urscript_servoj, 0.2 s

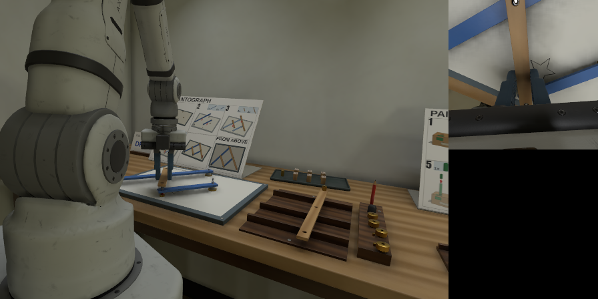R joints -42 14 133 0 34 -13, 335 244 832, 0 0 -100, 81 -58 0, 19. Torso joints 394. Camera -25 -360 1038, 68 71 -18, 73 -68 5
servoj([-0.7283, 0.2411, 2.3153, -0.0044, 0.5878, -0.2190])
rq_move(211)
set_torso([0.394])

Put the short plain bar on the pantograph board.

servoj([-0.7281, 0.2593, 2.3215, -0.0048, 0.5629, -0.2189])
rq_move(255)
